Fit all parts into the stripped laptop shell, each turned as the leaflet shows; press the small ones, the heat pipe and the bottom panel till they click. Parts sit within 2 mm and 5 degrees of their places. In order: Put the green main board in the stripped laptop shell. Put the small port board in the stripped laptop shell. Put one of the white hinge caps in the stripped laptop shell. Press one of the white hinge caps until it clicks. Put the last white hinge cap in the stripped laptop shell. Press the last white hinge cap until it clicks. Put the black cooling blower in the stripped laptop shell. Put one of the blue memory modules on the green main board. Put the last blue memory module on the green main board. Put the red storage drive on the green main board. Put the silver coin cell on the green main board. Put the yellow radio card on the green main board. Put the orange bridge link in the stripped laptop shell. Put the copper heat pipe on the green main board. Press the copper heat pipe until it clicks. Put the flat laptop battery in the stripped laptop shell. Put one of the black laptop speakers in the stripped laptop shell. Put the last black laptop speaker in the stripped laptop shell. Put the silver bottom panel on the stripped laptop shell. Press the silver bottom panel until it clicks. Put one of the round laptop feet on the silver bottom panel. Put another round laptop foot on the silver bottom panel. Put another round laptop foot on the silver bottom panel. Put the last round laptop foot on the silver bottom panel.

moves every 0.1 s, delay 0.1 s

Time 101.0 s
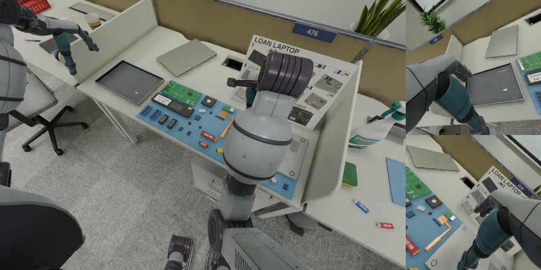C560 R538611349500600500521499598119t521486652i530630654m506630655e517642251 L384599394500600500478500402119t521513652i530370654m506370654e355604275 E512560

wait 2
B500503499
B501506498
B501508497
B501511496
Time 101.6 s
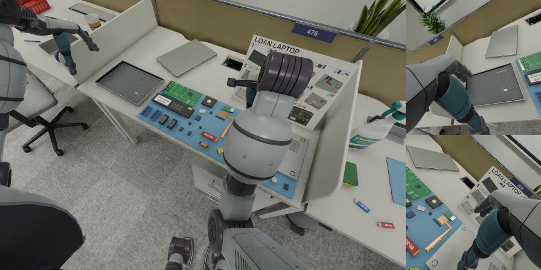C560 R538611349500600501521499598119t521486652i530630654m506630655e517642251 L384599394500600500478500402119t521513652i530370654m506370654e355604275 E512560

B502513495
B502516495
B502518494
B502521493
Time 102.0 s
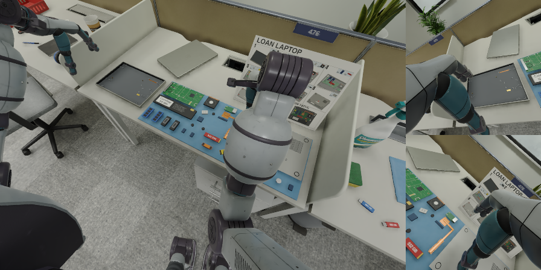C560 R538611349500600500521500598119t521486652i530630654m506630655e516642251 L384599394500600500478500402119t521513652i530370654m506370654e355604275 E512560

B503523492
B504526491
B504528490
B504530490
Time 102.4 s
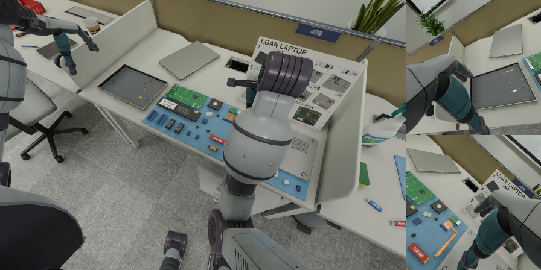C560 R538611349500600501521499598119t521486652i530630654m506630655e517642251 L384599394500600500478500402119t521513652i530370654m506370654e355604275 E512560

B504531489
B504533489
B504534488
B504536487
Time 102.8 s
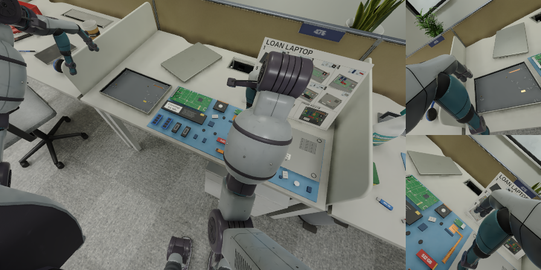C560 R538611349500600501521499598119t521486652i530630654m506630655e517642251 L384599394500600500478500402119t521513652i530370654m506370654e355604275 E512560

B505537487
B505539487
B505539487
B505540486
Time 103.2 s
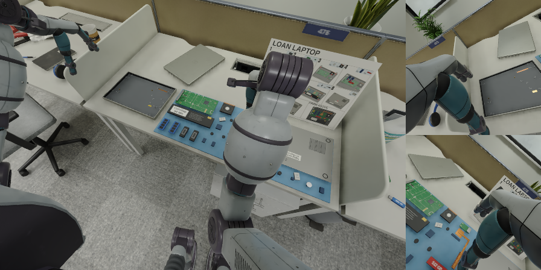C560 R538611349500600500521499598119t521486652i530630654m506630655e517642251 L384599394500600500478500402119t521513652i530370654m506370654e355604275 E512560

B506541486
B506541485
B505541485
B505541486
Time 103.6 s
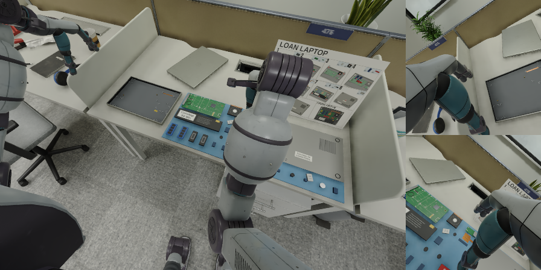C560 R538611349500600500521500598119t521486652i530630654m506630655e517642251 L384599394500600500478500402119t521513652i530370654m506370654e355604275 E512560

B505541486
B505541486
B505540486
B506540486
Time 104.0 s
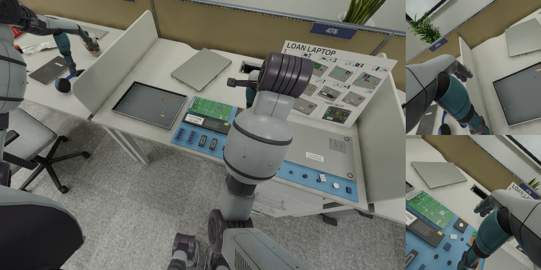C560 R538611349500600500521499598119t521486652i530630654m506630655e517642251 L385599394500600500478500402119t521513652i530370654m506370654e355604275 E512560

B506539486
B505538487
B504536488
B504535488
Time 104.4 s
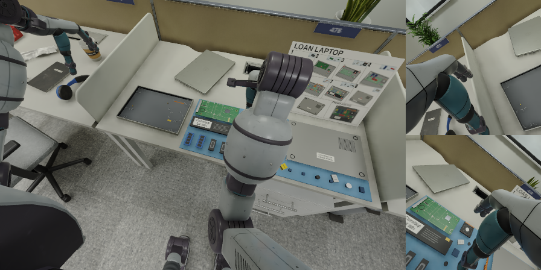C560 R538611349500600500521500598119t521486652i530630654m506630655e517642251 L385599394500600500478500402119t521513652i530370654m506370654e355604275 E512560

B504534488
B504532489
B504530489
B504528490
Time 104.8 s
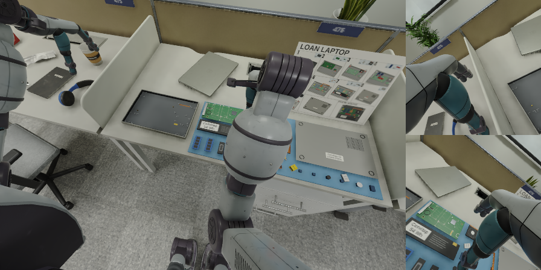C560 R538611349500600500521500598119t521486652i530630654m506630655e517642251 L385599394500600500478500402119t521513652i530370654m506370654e356604275 E512560

B504526491
B503524492
B502522492
B502519493
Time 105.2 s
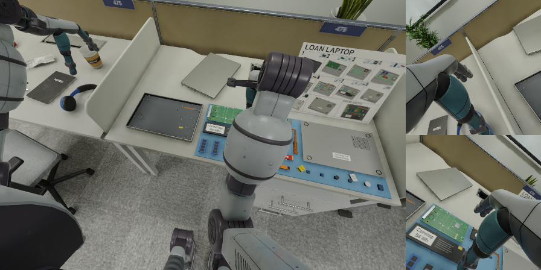C560 R538611349500600500521500598119t521486652i530630654m506630655e517642251 L385599394500600500478500402119t521513652i530370654m506370654e355604275 E512560

B502517494
B502514495
B502512496
B501509497
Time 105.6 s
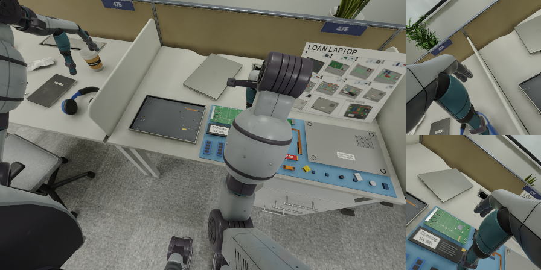C560 R538611349500600500521500598119t521486652i530630654m506630655e517642251 L385599394500600500478500402119t521513652i530370654m506370654e355604275 E512560

B501507498
hold
hold
hold
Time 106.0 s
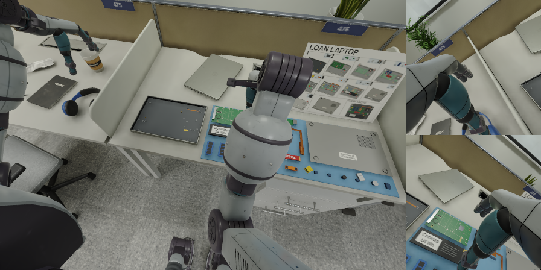C560 R538611349500600500521500598119t521486652i530630654m506630655e517642251 L385599394500600500478500402119t521513652i530370654m506370654e356604275 E512560

E499500
E486499
E459497
E427494
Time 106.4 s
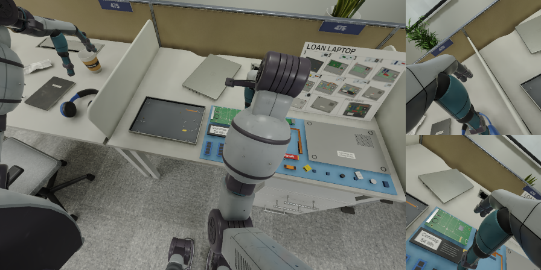C560 R532611351500600500516500599119t521486652i530630654m506630655e516642252 L376599388500600500483500401119t521513652i530370654m506370654e353604267 E509560

E405492
E403492
E424494
hold
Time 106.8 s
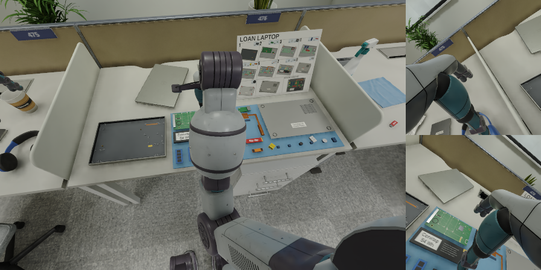C558 R486612355500600500478500598119t521486652i530630654m506630655e508642257 L328600331500600500521500402119t521513652i530370654m506370654e351604211 E487558

hold
hold
hold
hold
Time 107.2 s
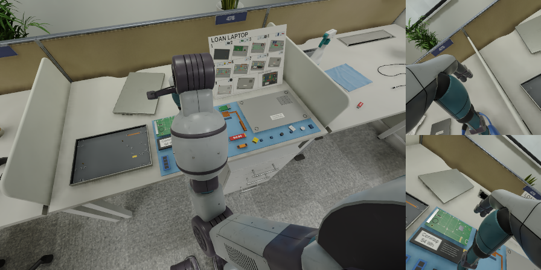C557 R477612353500600500471500596119t521486652i530630654m506630655e506642258 L321600319500600500528500404119t521513652i530370654m506370654e353604201 E483558

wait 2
R496510505t500503501i500497501m500497500e512504503
R492520511t500506501i500494501m500493500e526509507
R489530516t500509501i500491501m500491500e537511510
R487534520t500510500i500490500m500490500e542510514
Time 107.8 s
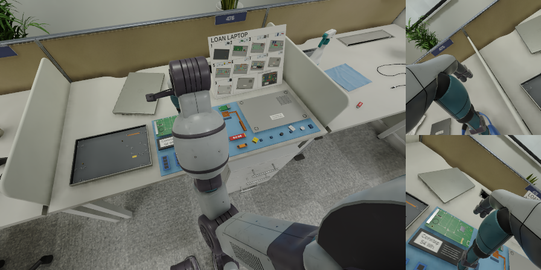C557 R474619357501600500471500596110t521493653i530622655m506624654e515645260 L321600319500600500528500404119t521513652i530370654m506370654e353604201 E483558

R485538521t500510500i500490500m500490500e549508519
R485539521t500504500i500498500m500499500e553505524
R485540521500499501500t500510501i500495500m500496500e554501527
R485541521t500502500i500500499m500498500e551497529
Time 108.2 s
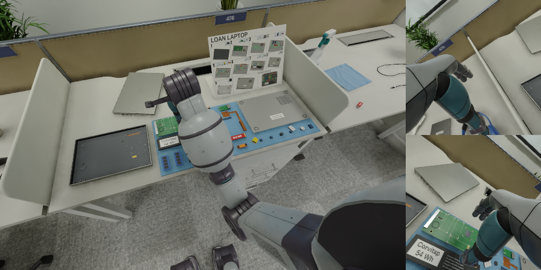C557 R468635366502600500471501596093t522503653i530615655m506617654e536647270 L321600319500600500528500404119t521513652i530370654m506370654e353604201 E483558

R487539519t500503500i500497500m500495500e545495527
R490535515t500505500i500496500e538494523
R493529510t501520500i500486501m500493500e531494518
R496522505500500502500t500499500i500499500m500498500e526495513
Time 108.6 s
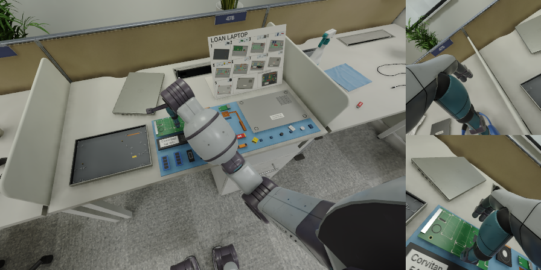C557 R464650372502600500471501596076t522512654i530607655m506611655e551644281 L321600319500600500528500404119t521513652i530370654m506370654e353604201 E483558

R498512502e516497506
hold
hold
R500501499
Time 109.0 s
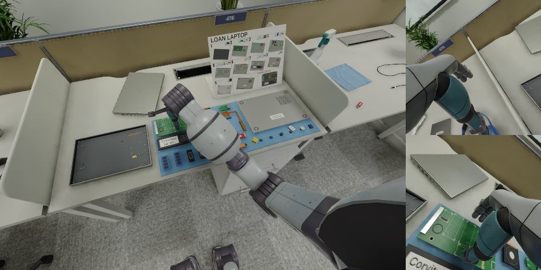C557 R463653373500600500471500596084t521506654i530610655m506610654e555644283 L321600319500600500528500404119t521513652i530370654m506370654e353604201 E483558

hold
hold
R499500500
R497501499e505497506
R495501498e508496510
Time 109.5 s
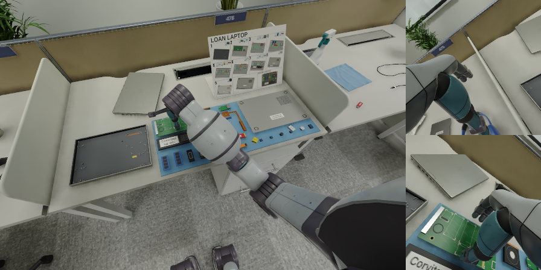C557 R463654373500600499471500596084t521506654i530610655m506610654e556643283 L321600319500600500528500404119t521513652i530370654m506370654e353604201 E483558

R496502499e508496510
R496503499e505497506
R497503499
R497504498
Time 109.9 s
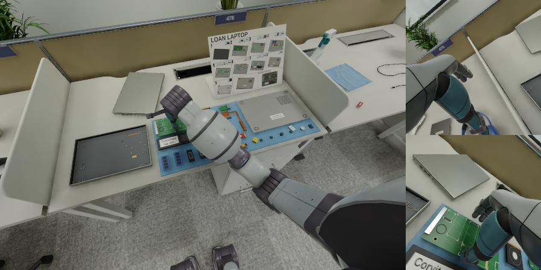C557 R461655372500600500471500596084t521506654i530610655m506610654e558642286 L321600319500600500528500404119t521513652i530370654m506370654e353604201 E483558

R498505499
R499504500
R499505500
R500506500
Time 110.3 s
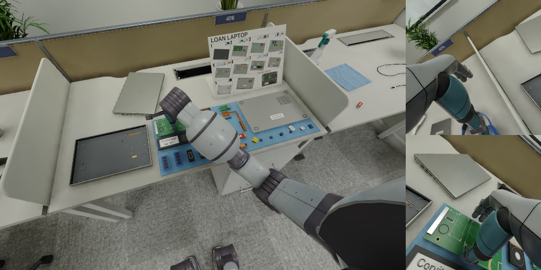C557 R460657372500600499471500596084t521506654i530610655m506610654e558642285 L321600319500600500528500404119t521513652i530370654m506370654e353604201 E483558

R500505500
R500504500
R500503500
R500503500
